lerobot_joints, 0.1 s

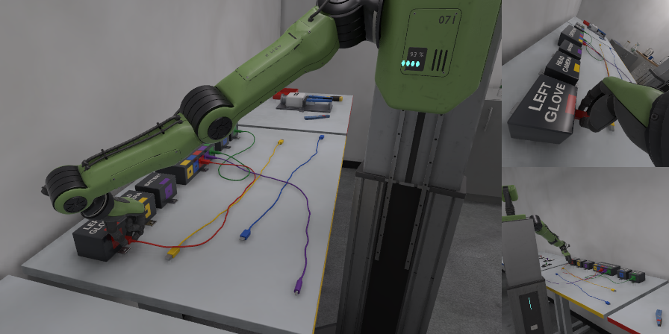R joints 46 33 22 -109 152, 398 -527 43, -7 -8 -99, -100 5 6, 9, tips 12 35 124, 25 59 126, 5 60 125, -10 43 56. Torso joints 813. Base. Camera 831 50 517, -79 -45 -41, -50 87 -1
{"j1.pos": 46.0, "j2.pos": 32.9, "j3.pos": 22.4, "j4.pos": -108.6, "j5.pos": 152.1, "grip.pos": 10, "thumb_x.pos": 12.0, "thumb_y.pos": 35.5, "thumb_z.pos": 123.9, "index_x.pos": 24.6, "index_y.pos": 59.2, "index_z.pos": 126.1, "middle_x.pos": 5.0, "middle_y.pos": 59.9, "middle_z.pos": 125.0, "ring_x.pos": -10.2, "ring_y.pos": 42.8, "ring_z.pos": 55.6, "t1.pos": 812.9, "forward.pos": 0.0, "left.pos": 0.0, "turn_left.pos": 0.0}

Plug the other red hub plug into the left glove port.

{"j1.pos": 46.6, "j2.pos": 33.3, "j3.pos": 21.6, "j4.pos": -107.1, "j5.pos": 152.0, "grip.pos": 0, "thumb_x.pos": 17.0, "thumb_y.pos": 56.4, "thumb_z.pos": 115.9, "index_x.pos": 21.6, "index_y.pos": 46.2, "index_z.pos": 121.1, "middle_x.pos": 6.0, "middle_y.pos": 48.8, "middle_z.pos": 120.0, "ring_x.pos": -10.2, "ring_y.pos": 42.0, "ring_z.pos": 56.0, "t1.pos": 812.9, "forward.pos": 0.0, "left.pos": 0.0, "turn_left.pos": 0.0}
